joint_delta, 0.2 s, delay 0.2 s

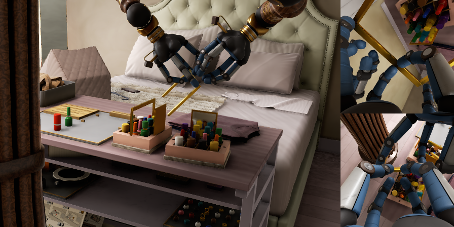R joints 59 67 -100 91 109 -87 29, 553 -223 320, -45 51 -73, 89 17 -43, 27, tips 0 -24 179, 24 0 179, 0 23 179, -23 0 179. L joints 18 83 -127 115 11 -46 90, 586 -155 296, 45 -54 -71, -45 54 -71, 7, tips 0 13 162, 117 0 176, 0 -14 162, -121 0 176. Torso joints 616. Base. Camera -594 -1002 553, 76 60 -26, 63 -77 6

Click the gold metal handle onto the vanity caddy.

R510480478518476530491501t500499500i500500500m500500500r500500500 L500501500500501500500493t500483484i498500501m500526475r499500500 B500500500
